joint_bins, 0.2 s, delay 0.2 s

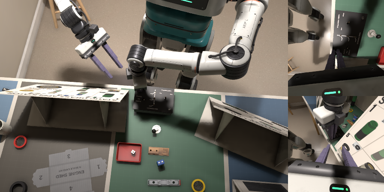R joints 69 85 -81 132 -77 42 -32, 378 -178 125, 26 65 -72, 93 -38 0, 50. L joints 94 0 -104 89 -86 76 -156, 392 -69 58, 0 0 -100, 90 44 0, 8. Torso joints 392. Base. Camera 785 84 1023, -35 -12 -93, -31 95 0

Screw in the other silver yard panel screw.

128 128 128 128 128 128 128 100 128 128 128 128 128 128 128 39 128 128 128 128
